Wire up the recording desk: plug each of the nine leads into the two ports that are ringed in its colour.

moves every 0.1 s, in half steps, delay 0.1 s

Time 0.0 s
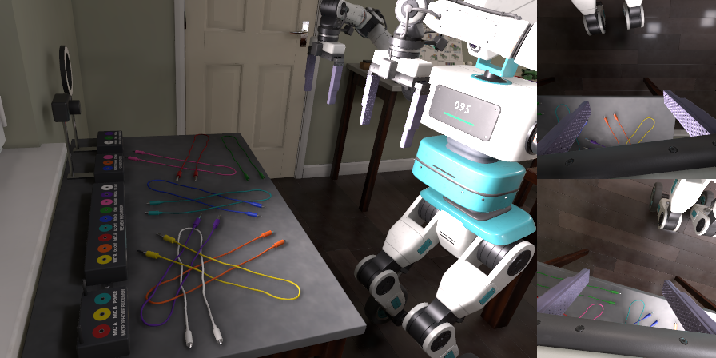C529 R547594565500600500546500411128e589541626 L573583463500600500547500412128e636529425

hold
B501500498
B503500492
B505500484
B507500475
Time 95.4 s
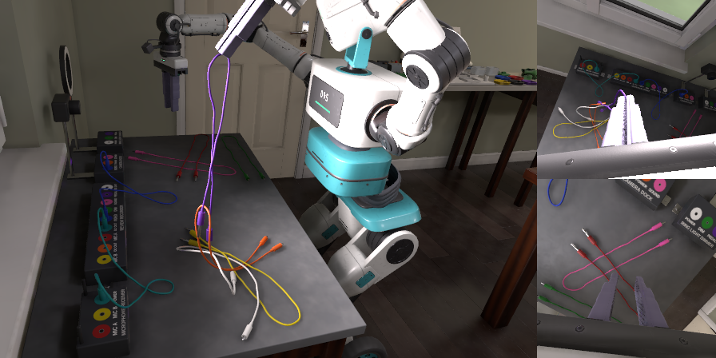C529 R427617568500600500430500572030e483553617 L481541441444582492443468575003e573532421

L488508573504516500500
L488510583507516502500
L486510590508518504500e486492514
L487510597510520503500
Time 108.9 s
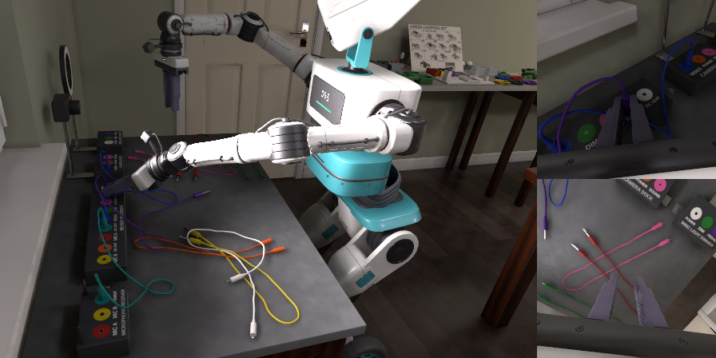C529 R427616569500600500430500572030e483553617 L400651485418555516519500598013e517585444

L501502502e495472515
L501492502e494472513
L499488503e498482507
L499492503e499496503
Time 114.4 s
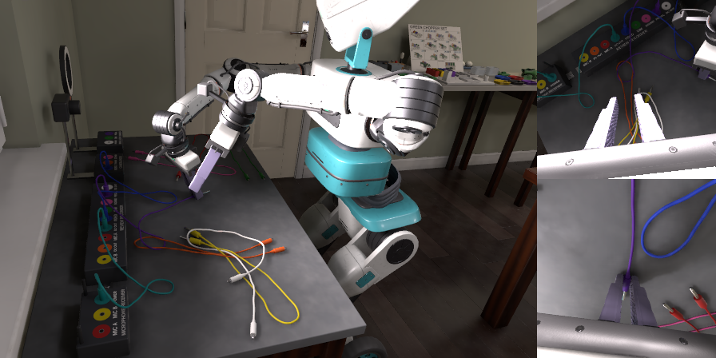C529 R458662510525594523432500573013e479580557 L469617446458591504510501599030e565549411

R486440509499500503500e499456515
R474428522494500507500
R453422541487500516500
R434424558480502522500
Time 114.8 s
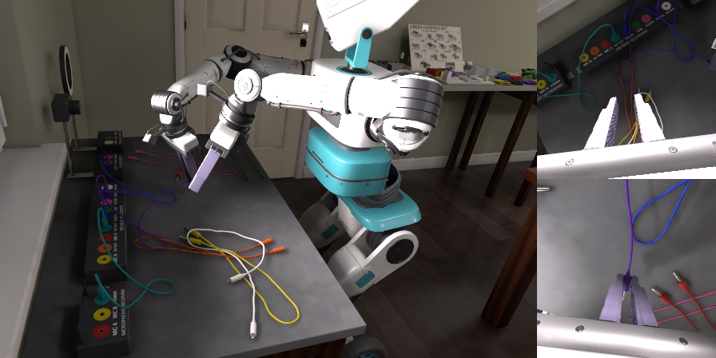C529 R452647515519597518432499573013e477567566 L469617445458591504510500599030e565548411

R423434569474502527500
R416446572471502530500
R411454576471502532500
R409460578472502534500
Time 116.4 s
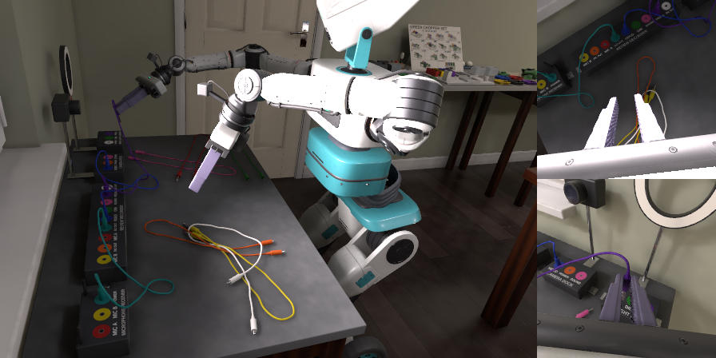C529 R372628583431545443436500577013e490588640 L469617446458591504510501599030e565549411

R447544541485502518500
R468550523493502509500
R482542504
R493532498
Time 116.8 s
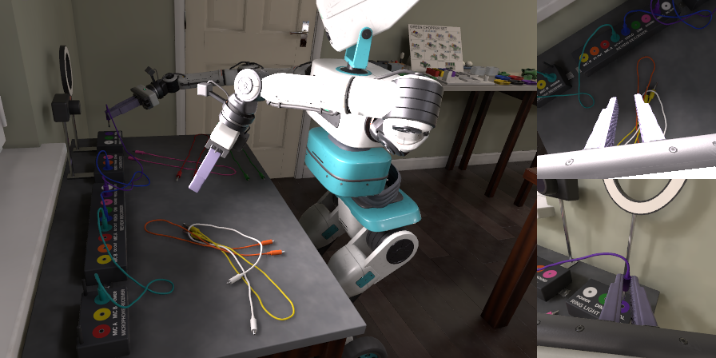C529 R363638589427535441437500578013e486601632 L469617446458591504510501599030e565549411

R499518496
R501506497500500500500
hold
hold
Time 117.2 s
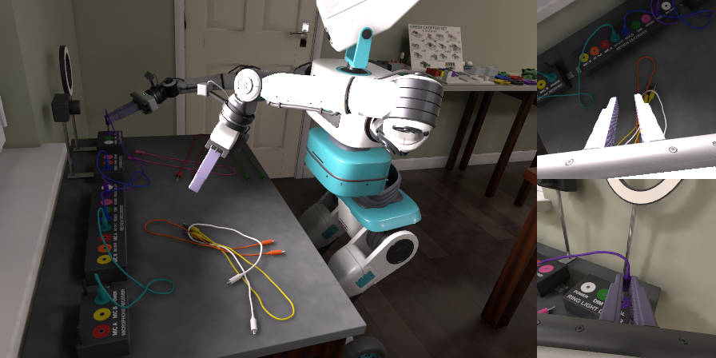C529 R363640589427535441437500578013e486602631 L469617446458591504510501599030e565549411

R500506500
R502512499
R501516497
R502516499
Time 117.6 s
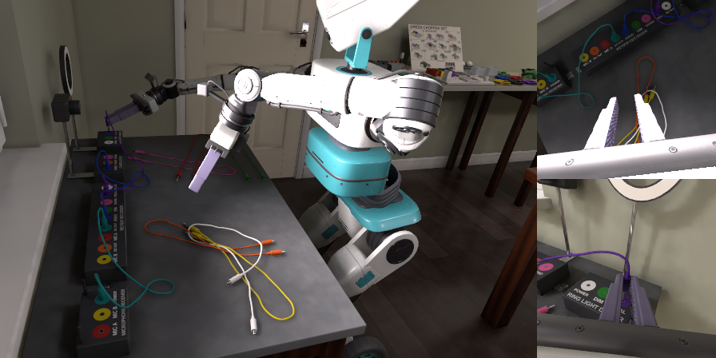C529 R363642589427535441437500578013e486603631 L469617446458591504510501599030e565549411

R503520501
R502520499
R502512499
hold
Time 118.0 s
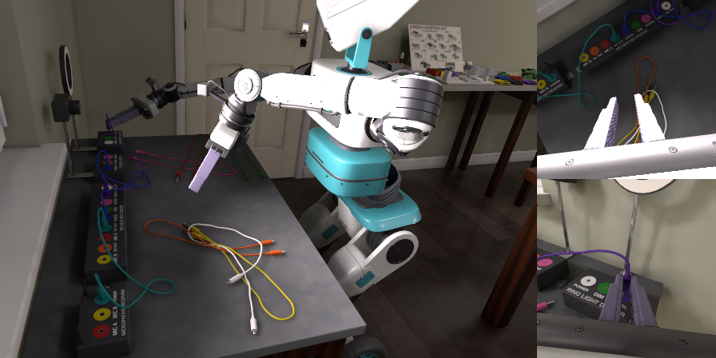C529 R363645589427534441437500578013e486605630 L469617446458591504510501599030e565549411

hold
hold
R502524499
R502542499
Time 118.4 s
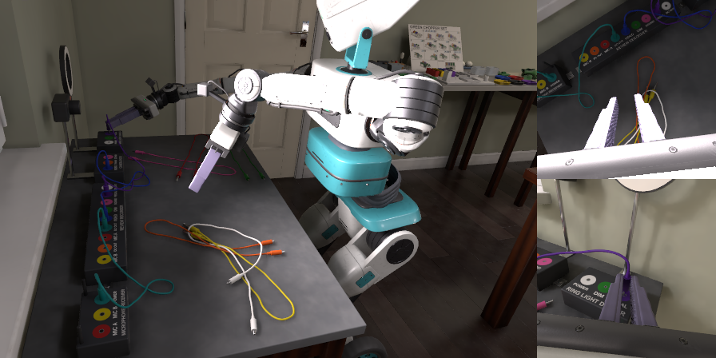C529 R363646589427534441437500578013e486606629 L469617446458591504510501599030e565549411

R504550499
R504556499
R504546499
R502544499
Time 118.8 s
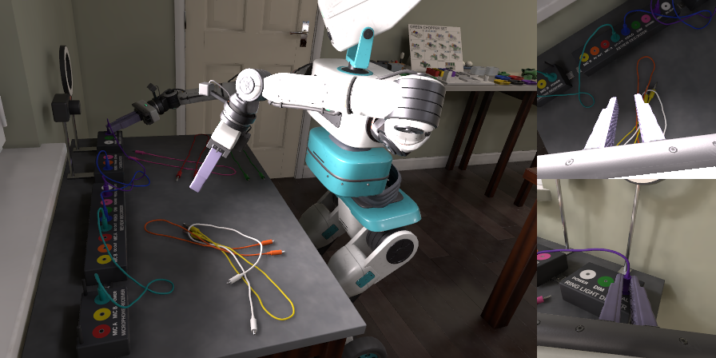C529 R363649589426531440437500578013e485610626 L470616445457590504510500599030e565548411

R502528499
R499510498
R499500498
R499496498
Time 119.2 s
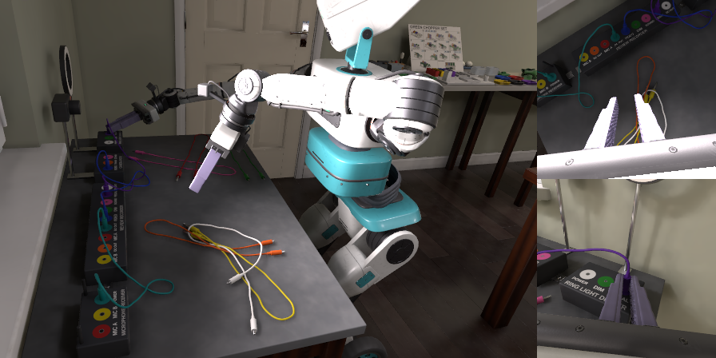C529 R363649589427534441437500578013e485608628 L469617446458591504510501599030e565549411

R499500498
R499504498
R499506498
hold
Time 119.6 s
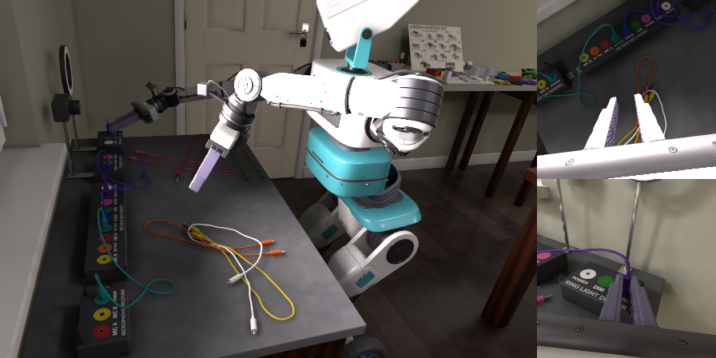C529 R363649589427534441437500578013e485608628 L469617446458590504510501599030e565548411

hold
R499506498500500500510
R499506498500500500508
hold
hold
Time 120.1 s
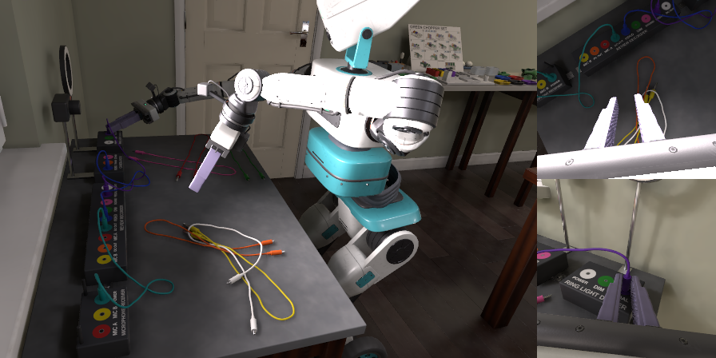C529 R363650589427534441437500578023e485608627 L469617446458591504510501599030e565549411

R504494505501500497500 L494504507502500499485
R516486513503500497500 L483512517501500497500
R529476526505500496500 L467524531498502494500
R542466533506500493500e533452567 L455534544499502492500
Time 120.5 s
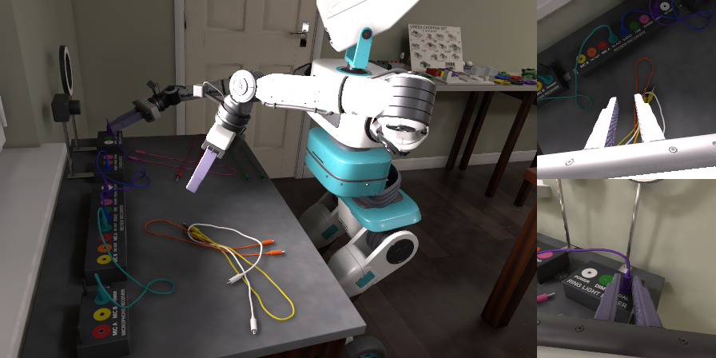C529 R367647591428537442437499578021e488605634 L465620449460592504511500599016e559548414

R556454537508498488500 L442546556498500490500
R571442536513498483500 L432560564498500490500e399510567
R578436531517496477509 L430570571498502490500
R580432522520496473500 L429576569498502490500
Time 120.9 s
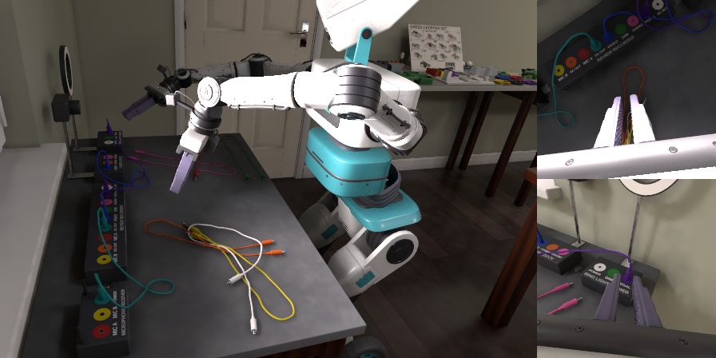C529 R381635599433550445436500577021e499589649 L451632463469595503512500599015e537551427

R581430513524494472500 L439578559499502492500
R581430506525494469500 L453576545500500494500
R585432499529494468500 L468564529499500498500
R588434491532494465500 L482550515
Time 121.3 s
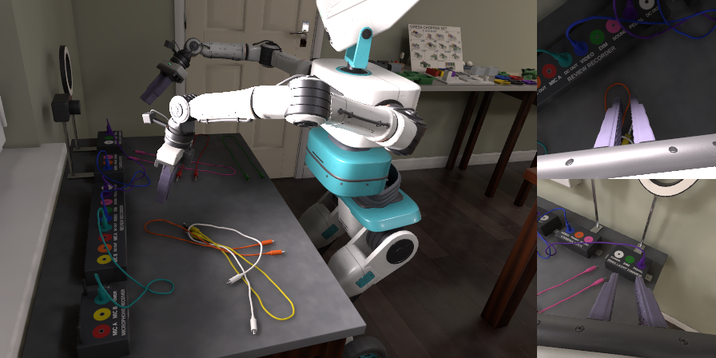C529 R400620600449573454433500575030e505580654 L440649474475597503512500599015e523563440

R584450486532494465500 L493530505
R577474482529494468500 L497512499500500500500
R556500486521496477500
R529520491510498488500
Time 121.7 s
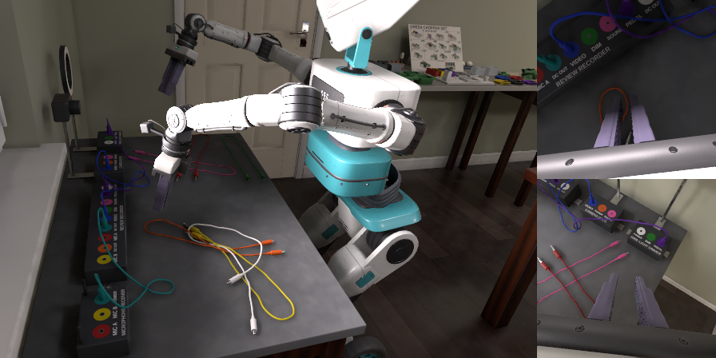C529 R416614597468590470431500573030e501575650 L439653474474597503512500599015e521565441

R511522494
R502512499
R500502500
hold
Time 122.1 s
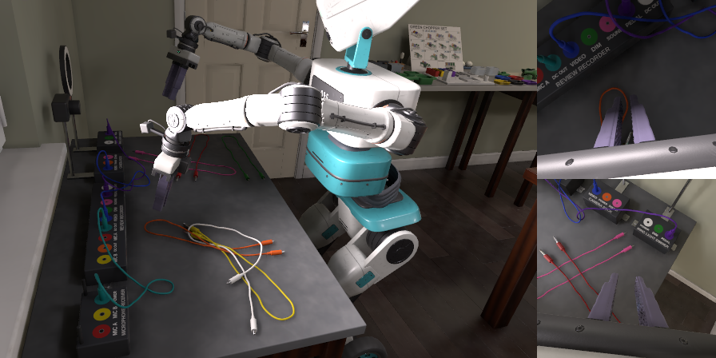C529 R417617597470591471431500572030e501576650 L439653474474597503512500599015e521565441

hold
L509516497500510500500
L517534494500518500500
L515544494500518500500
L511542496500514500500
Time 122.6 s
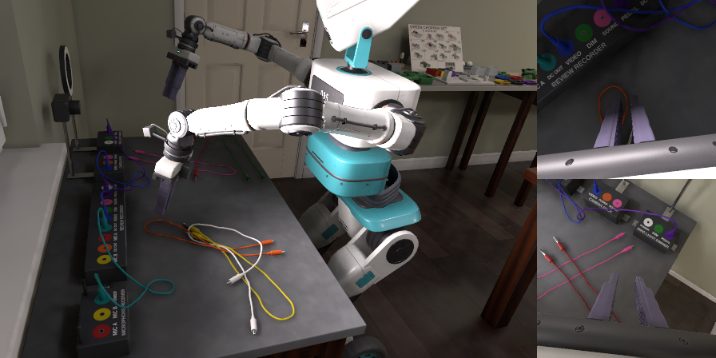C529 R417617597470591470431500572030e501576650 L441657473475597505521500598015e522568438

L506534498
L502522499
hold
L500502500
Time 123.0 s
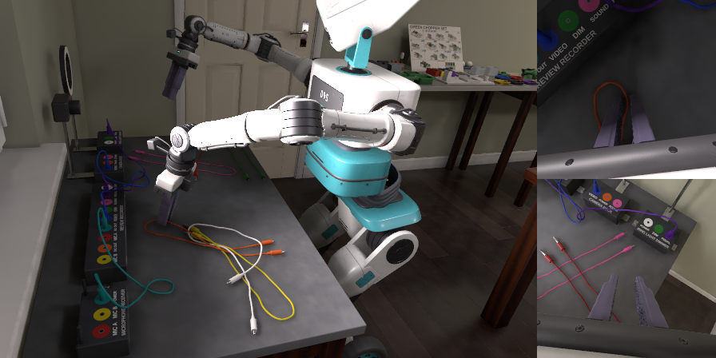C529 R417617597470591470431500572030e501576650 L442664473475597506525500597015e522571438

L500502500500500500485
hold
hold
hold
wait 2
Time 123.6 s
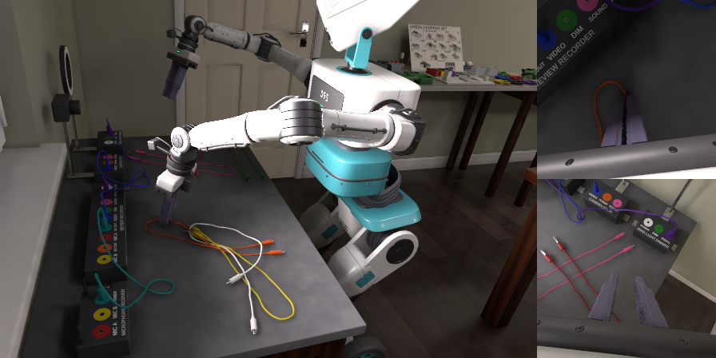C529 R417617597470591470431500572030e501576650 L442664473475597506525500597003e522571438

hold
hold
L503470497499500498500
L506434493498500494500
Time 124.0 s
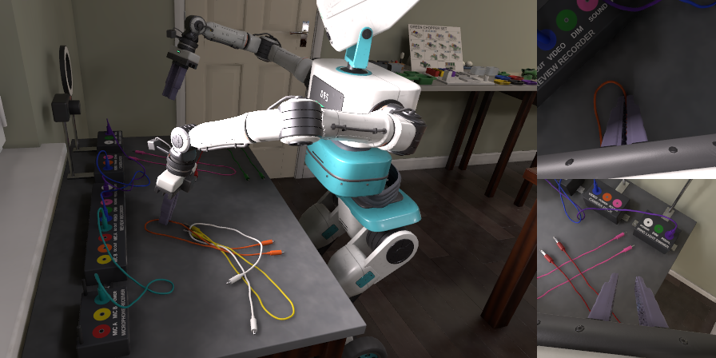C529 R417617597470591470431500572030e501576650 L443663473475597506525500597003e522569437

L517402489497500492500e518442498
L532384484495500493500
L547376476493498498500
L555376469491498503500
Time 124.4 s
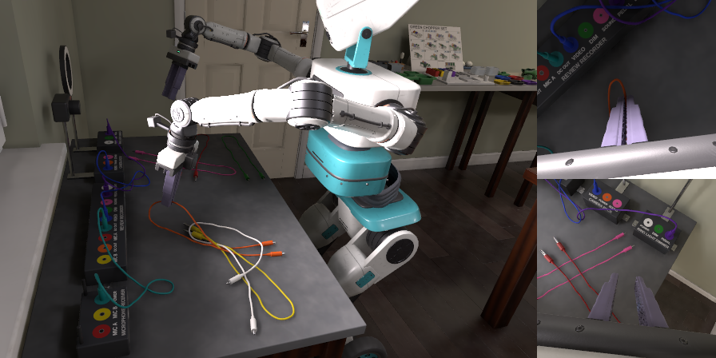C529 R417617597470591470431500572030e501576650 L448640470478598503525502597003e530555434

L562378465488496509500
L565380463488496513500
L562386466487496517500e588436474
L555394469487494517500e586446483
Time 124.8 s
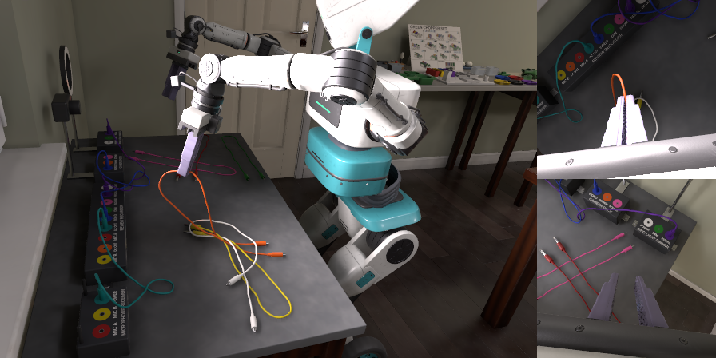C529 R417617597470591470431500572030e501576650 L461614462469595495522513597003e548539427

L546406475489494517500e576460487
L537418478490494519500
L530430483491494516500
L523440487494496513500
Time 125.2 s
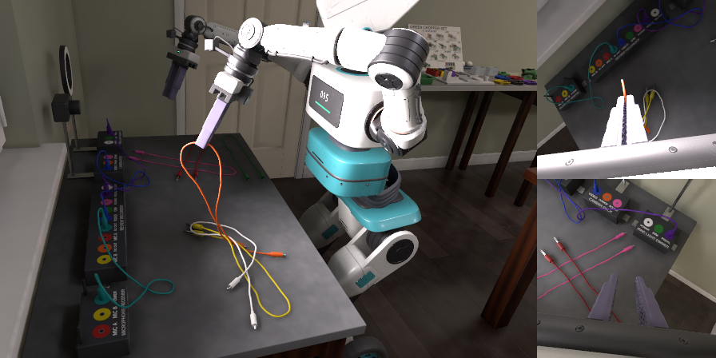C529 R417617597470591470431500572030e501576650 L471594457456589485515523596003e564532424

L514452491497498510500
L511462494498498505500
L507468495498498505500
L506472498498498505500
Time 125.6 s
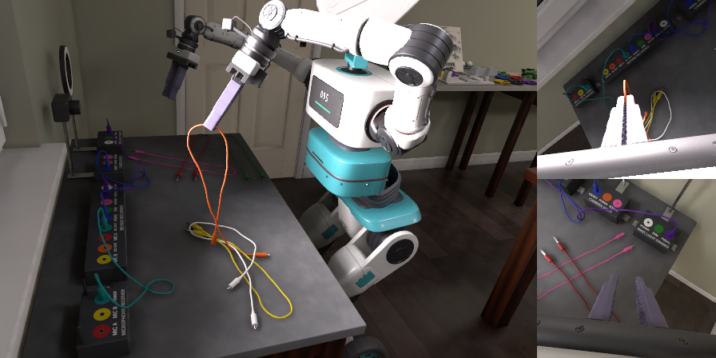C529 R417617597470591470431500572030e501576650 L474583455451585482511527596003e569531424

L506470498497498503500
L503466497497498503500
L504458499
L504450499499500503500
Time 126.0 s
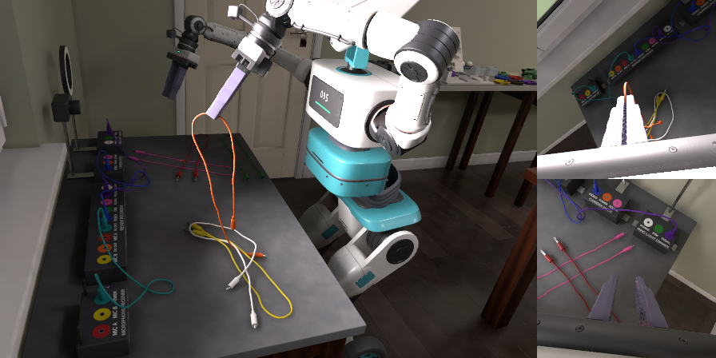C529 R417617597470591470431500572030e501576650 L475576455449584480509529595003e571529425

L500450500e497498503
L500458500e492498503
L497468499
L500472500
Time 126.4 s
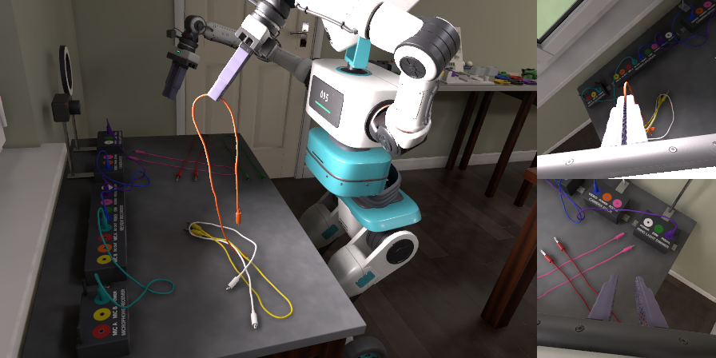C529 R417617597470591470431500572030e501576650 L476566455448583480509529595003e570528426

L500474500
L500470500
L500460500
L500454500
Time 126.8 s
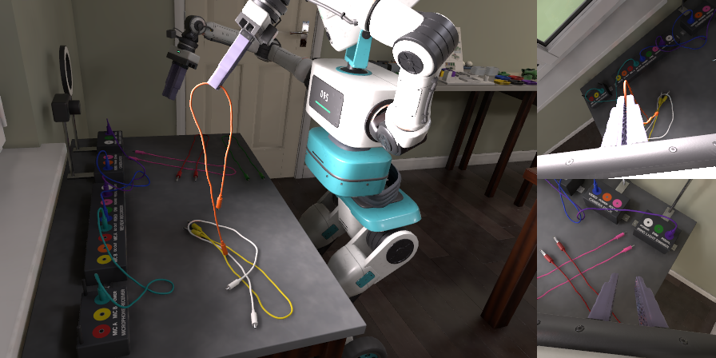C529 R417617597470591471431500572030e501576650 L476559454448583480509529595003e569526428

L500470500
hold
hold
hold
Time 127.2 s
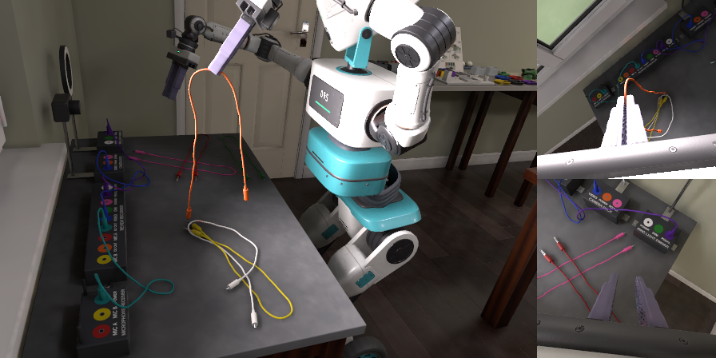C529 R417617597470591470431500572030e501576650 L476554455448583479509529595003e569525429

hold
hold
hold
hold
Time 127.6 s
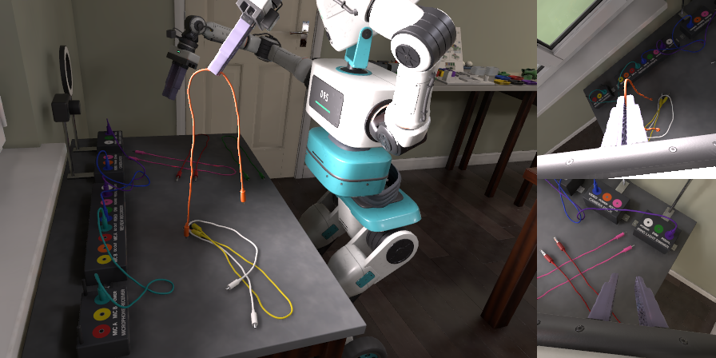C529 R417617597470591470431500572030e501576650 L476554455448583479509529595003e569525429

hold
hold
hold
hold
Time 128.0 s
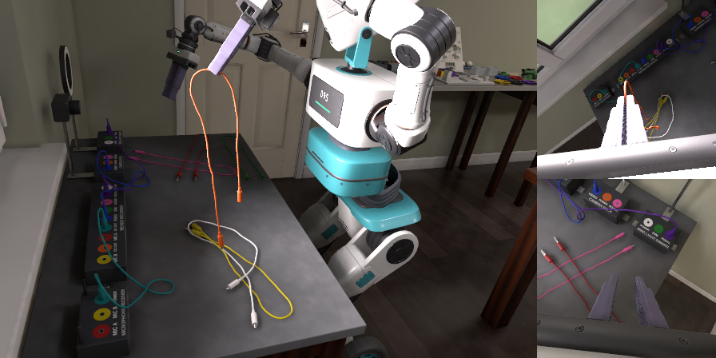C529 R417617597470591470431500572030e501576650 L476554454448583479509529595003e569525429

hold
hold
hold
hold
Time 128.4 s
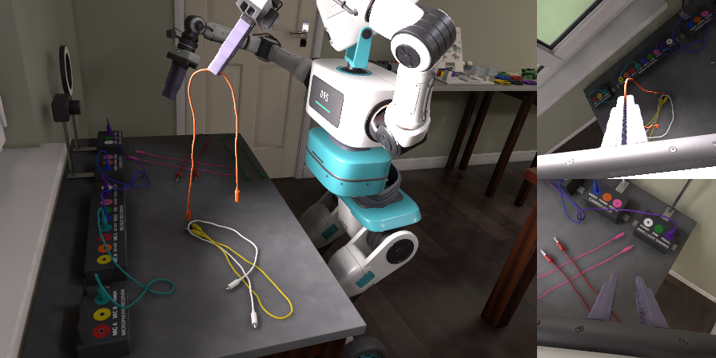C529 R417617597470591470431500572030e501576650 L476554454448583479509529595003e569525429

hold
hold
hold
hold
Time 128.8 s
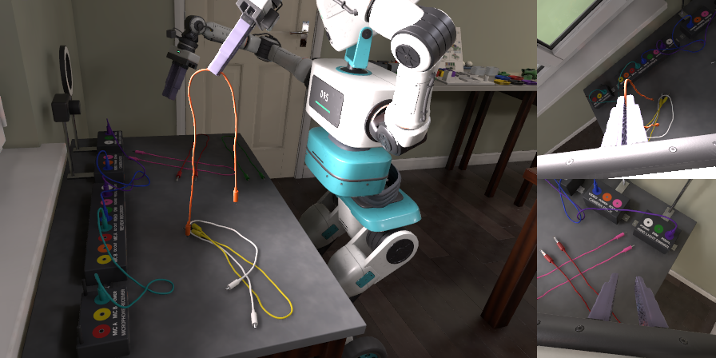C529 R417617597470591470431500572030e501576650 L476554454448583479509529595003e569525429

hold
hold
hold
hold
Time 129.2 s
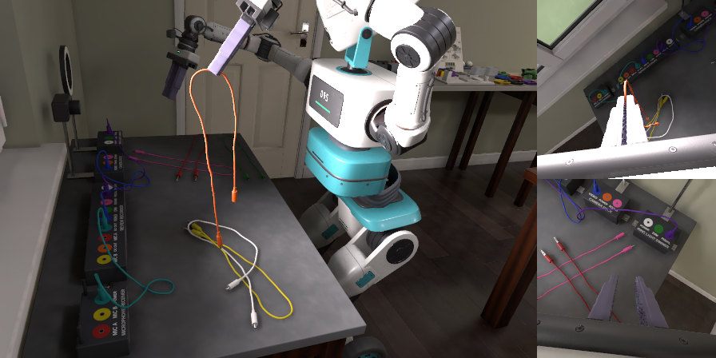C529 R417617597470591470431500572030e501576650 L476554454448583479509529595003e569525429

hold
hold
hold
hold
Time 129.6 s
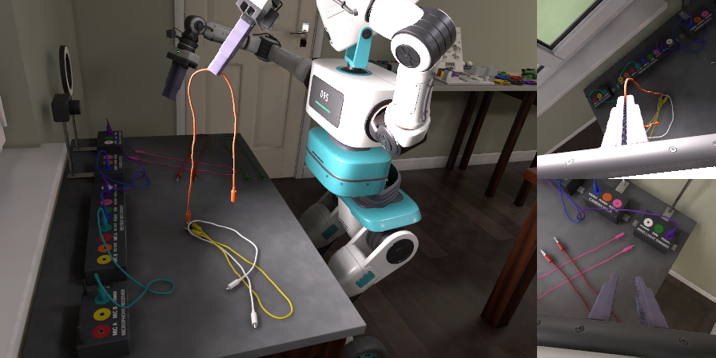C529 R417617597470591470431500572030e501576650 L476554455448583479509529595003e569525429

hold
hold
hold
hold
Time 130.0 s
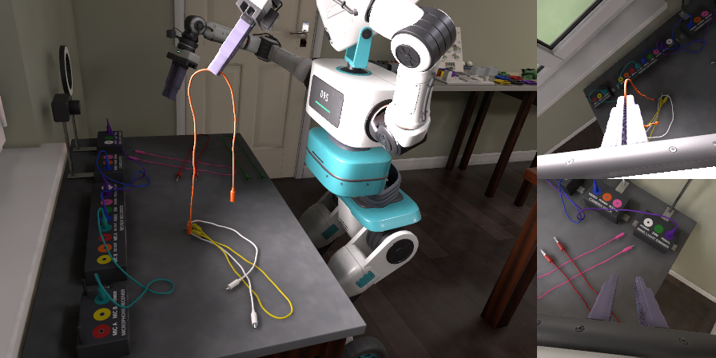C529 R417617597470591470431500572030e501576650 L476554454448583479509529595003e569525429

hold
hold
hold
hold
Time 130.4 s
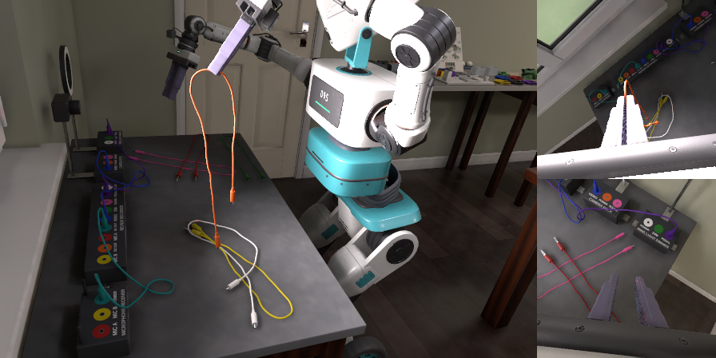C529 R417617597470591470431500572030e501576650 L476554454448583479509529595003e569525429

hold
hold
hold
hold
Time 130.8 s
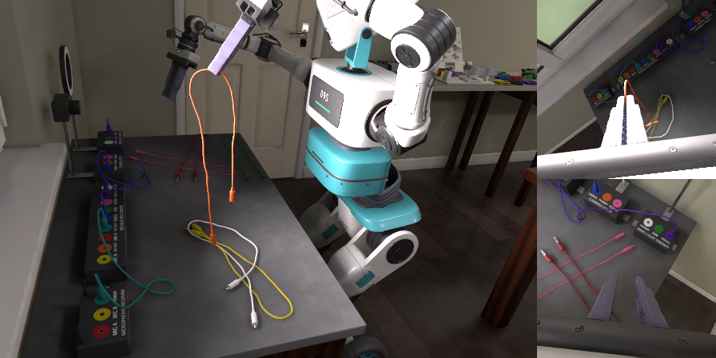C529 R417617597470591470431500572030e501576650 L476554454448583479509529595003e569525429

hold
hold
hold
hold
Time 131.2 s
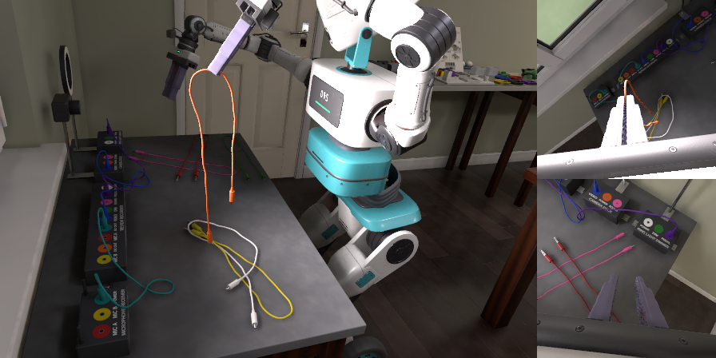C529 R417617597470591470431500572030e501576650 L476554454448583479509529595003e569525429

hold
hold
hold
hold
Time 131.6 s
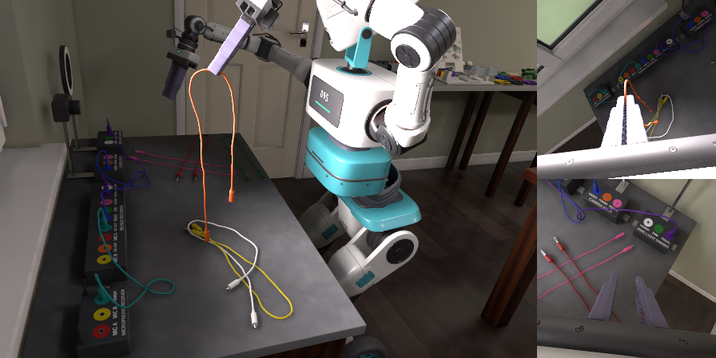C529 R417617597470591470431500572030e501576650 L476554454448583479509529595003e569525429

hold
hold
hold
hold
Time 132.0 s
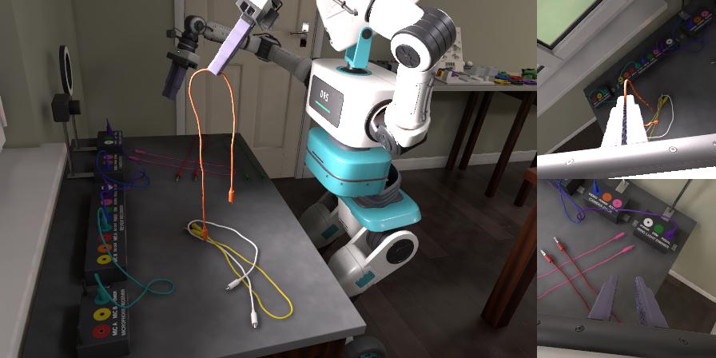C529 R417617597470591470431500572030e501576650 L476554454448583479509529595003e569525429

hold
L502498510501500497500
L504500522502500495500
L503500531503502490500
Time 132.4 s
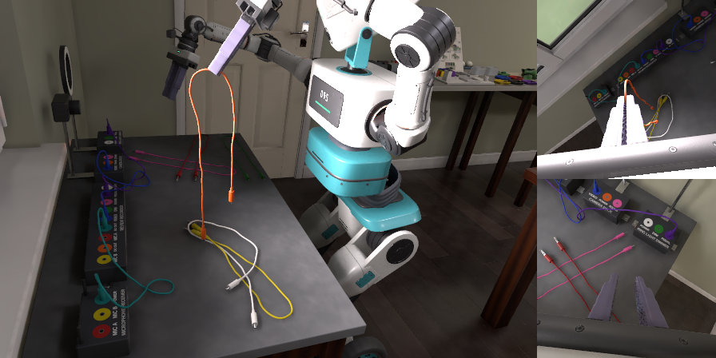C529 R417617597470591471431500572030e501576650 L476554456449584480510529595003e568525431

L505500537506504487500
L506500545507504485500
L507500553508504482500
L508500563512504481500
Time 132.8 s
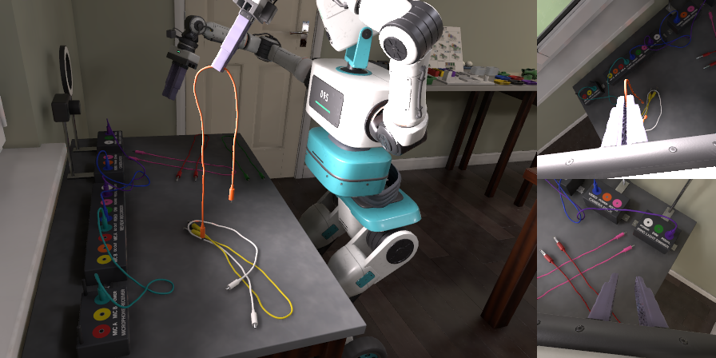C529 R417617597470591471431500572030e501576650 L477554465458589485515523596003e562523437

L511500571514506480500e468492541
L512500579515506482500
L511500588516504486500
L513500598515502488500
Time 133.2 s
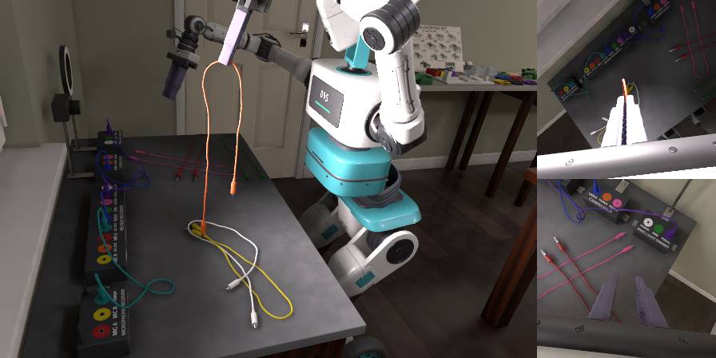C529 R417617597470591471431500572030e501576650 L479554482471596496521510597003e554521446

L515500603514502491500
L517500609513502495500
L515500610512502498500
L515500605512502498500e490490553
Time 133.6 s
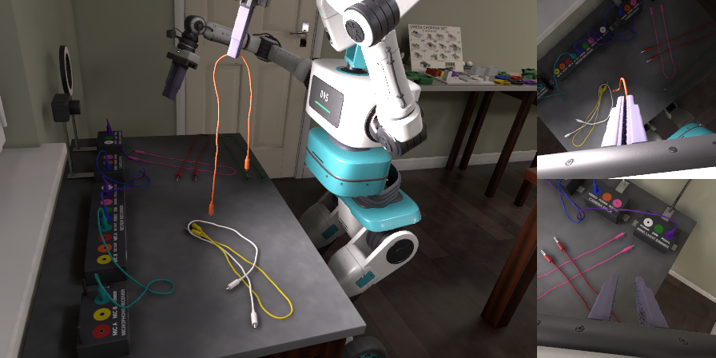C529 R417617597470591471431500572030e501576650 L482554505477597506523499597003e549520457

L514500597509500497500
L510498584508500497500
L507502572508500497500
L506512557
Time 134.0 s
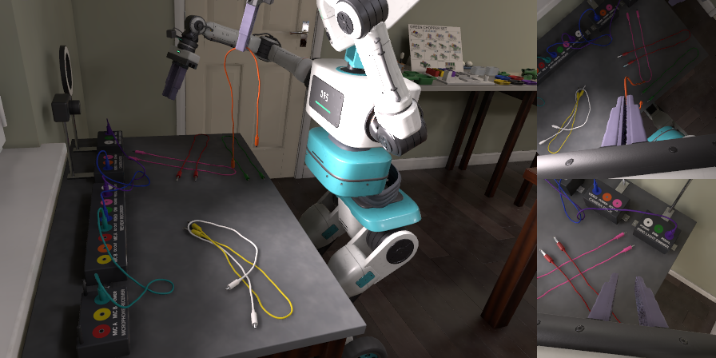C529 R417617597470591471431500572030e501576650 L485554525479597512523493597003e547519469

L504526541504500500500
L503548525
L498568505502498499500
L494584485
